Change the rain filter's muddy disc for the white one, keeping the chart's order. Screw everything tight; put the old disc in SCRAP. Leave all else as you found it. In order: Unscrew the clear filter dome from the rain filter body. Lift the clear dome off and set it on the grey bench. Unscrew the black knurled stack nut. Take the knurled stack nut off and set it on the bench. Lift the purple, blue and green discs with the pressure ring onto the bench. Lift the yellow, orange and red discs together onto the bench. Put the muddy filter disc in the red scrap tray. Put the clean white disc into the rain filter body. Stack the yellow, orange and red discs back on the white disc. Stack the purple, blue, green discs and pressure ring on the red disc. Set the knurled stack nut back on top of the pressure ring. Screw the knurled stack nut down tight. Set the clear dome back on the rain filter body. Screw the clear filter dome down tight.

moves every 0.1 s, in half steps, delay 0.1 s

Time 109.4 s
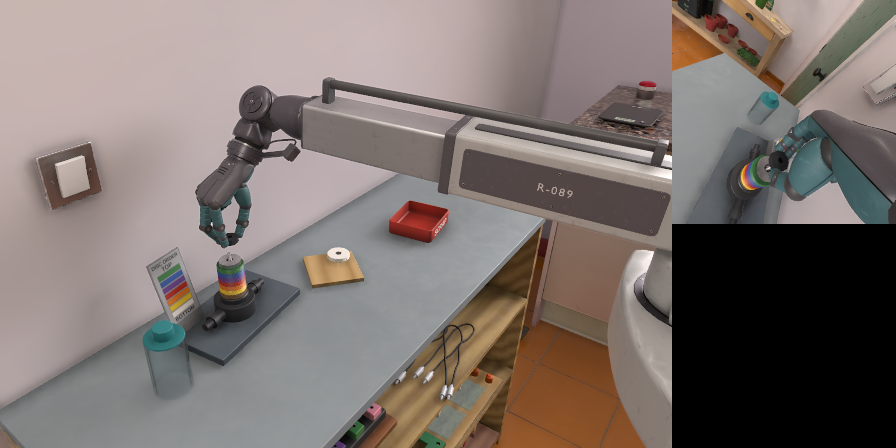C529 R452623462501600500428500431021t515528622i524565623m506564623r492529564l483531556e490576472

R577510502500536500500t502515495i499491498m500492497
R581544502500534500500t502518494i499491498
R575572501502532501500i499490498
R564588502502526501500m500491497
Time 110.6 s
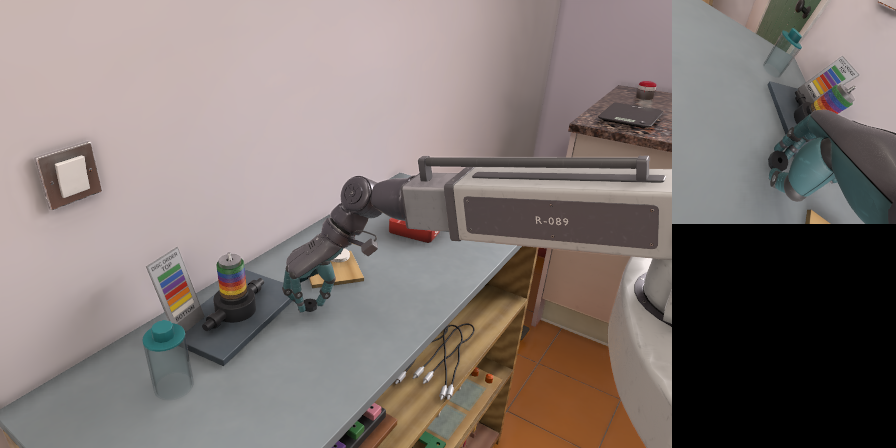C529 R486663462500600500403500476021t515528622i524564623m507564623r492529564l483531556e532607458

R498520499t501512496i498493498m499494498
R497512501
Rt501513496
R499502502t501514496
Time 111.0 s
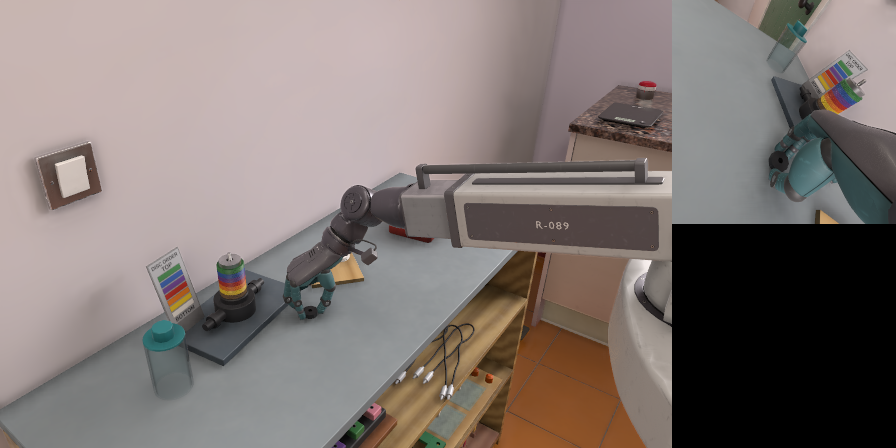C529 R486666462500600500403500476022t515527622i524564623m506564623r492529564l483531556e532610458

Rt501516495i499491498
Rt501513496i499493498m500495498r500500499
Rt500504499i500498499m500498499
Rt500499500i500501500m500501500r499500500
Rr499500500
Rt500499500i500501500m500501500r500500499
R499502502500502500500t500499500m500501500r500500499
Rt500497500i500503500m500504500
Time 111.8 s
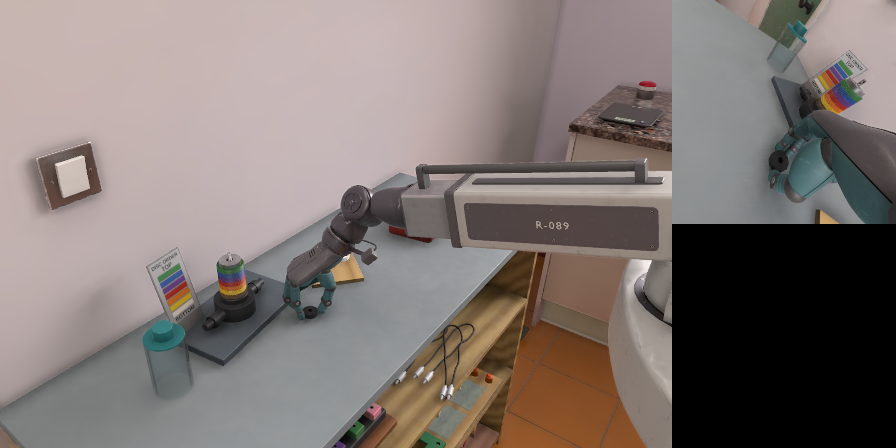C529 R486666462500600500403500476025t515526622i524566623m506565623r492529564l483531556e532610458

Rt500493500i500507500m500510500r500500503l500500502
Rt500491500i500508500m500513500r500501506l500500508
Rt500491500m500512500l500500510
Rm500508500l500501510
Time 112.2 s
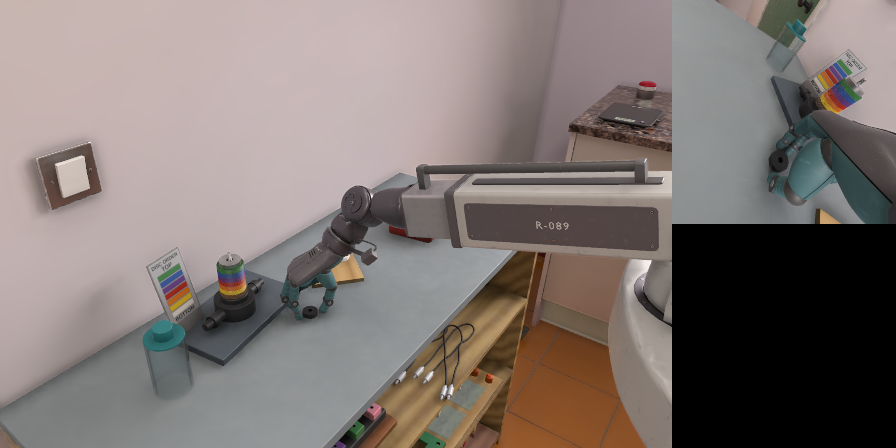C529 R486666462500600500403500477037t515521622i524572623m506573623r492529567l483531559e532610458

Rr500500505l500501506
Rt500502500m500498500r499501507l500501506
Rm500496500l500501504
hold
